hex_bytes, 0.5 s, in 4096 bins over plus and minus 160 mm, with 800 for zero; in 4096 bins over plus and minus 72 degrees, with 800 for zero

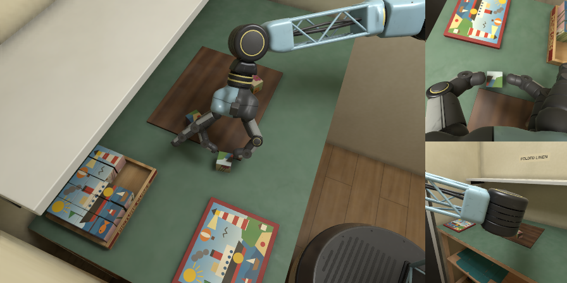R 39 667 389, -17 76 -62, -97 -3 23, 40, tips 0 -33 158, 30 125 157, 0 30 160, -30 125 157. Camera 738, 1 84 54, 100 -1 0

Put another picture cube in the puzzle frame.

7C47F983980A7FB7FABD3800800800800800800800800800800800800
